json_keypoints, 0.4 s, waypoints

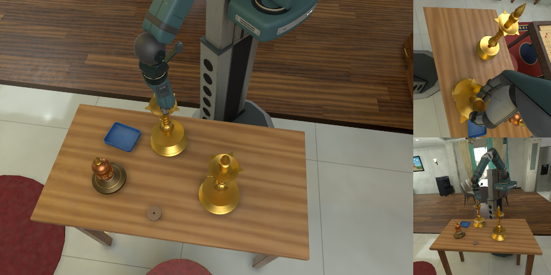R 62 -486 295, -58 18 -80, 76 -23 -60, 32, tips 15 23 124, 21 69 125, 4 70 126. Base. Camera 565 -776 1033, -35 35 -87, 67 74 2
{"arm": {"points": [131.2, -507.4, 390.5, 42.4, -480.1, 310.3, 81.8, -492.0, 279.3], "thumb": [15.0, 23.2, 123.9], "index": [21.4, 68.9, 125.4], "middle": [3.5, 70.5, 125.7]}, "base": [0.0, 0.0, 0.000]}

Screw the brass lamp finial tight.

{"arm": {"points": [83.9, -557.0, 391.5, 55.1, -475.0, 306.8, 64.9, -502.9, 284.5], "thumb": [16.9, 39.6, 119.9], "index": [20.4, 56.9, 122.3], "middle": [4.1, 61.8, 122.7]}, "base": [-0.2, 0.0, 0.000]}
